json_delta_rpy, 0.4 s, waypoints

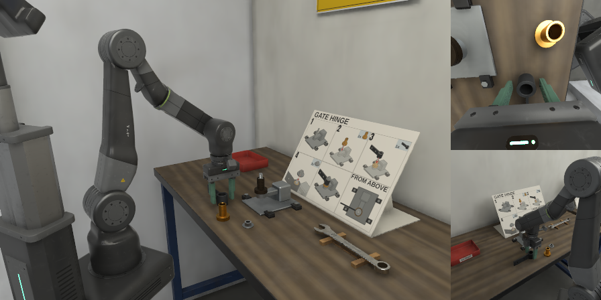R 355 -197 25, 1 3 -100, -84 54 1, 57. Base. Camera -560 -762 507, 82 49 -29, 50 -87 -5

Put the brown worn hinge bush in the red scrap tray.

{"arm": {"position": {"x": 0.1, "y": 0.1, "z": 8.6}, "rotation": {"roll": 0.1, "pitch": 0.0, "yaw": 0.0}, "grip": 0.51}, "base": {"forward": -0.2, "left": -0.1, "turn_left": 0.0}}
